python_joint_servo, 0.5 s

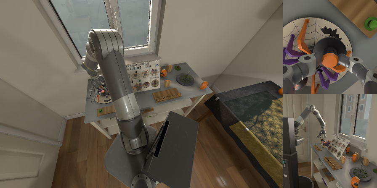R joints 45 33 24 104 -32 56 -107, 540 -241 143, -1 1 -100, 19 98 0, 25, tips 0 -25 175, 30 126 156, 0 23 177, -30 124 157. Torso joints 788. Base. Head -63 53. Camera -27 90 829, 27 -54 -80, -89 -45 0
arm.servo_j([0.791, 0.574, 0.414, 1.807, -0.556, 0.976, -1.871])
arm.gripper.move(0.025)
arm.move_thumb(0.000, -0.025, 0.175)
arm.move_index(0.030, 0.126, 0.156)
arm.move_middle(0.000, 0.023, 0.177)
arm.move_ring(-0.030, 0.124, 0.157)
torso.move(0.788)
base.move(0.000, 0.000, 0.000)
head.move(-1.102, 0.924)

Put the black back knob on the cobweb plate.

arm.servo_j([0.817, 0.773, 0.453, 1.513, -0.691, 1.118, -2.347])
arm.gripper.move(0.010)
arm.move_thumb(0.000, -0.002, 0.165)
arm.move_middle(0.000, -0.013, 0.160)
arm.move_ring(-0.030, 0.126, 0.156)
head.move(-1.101, 0.924)
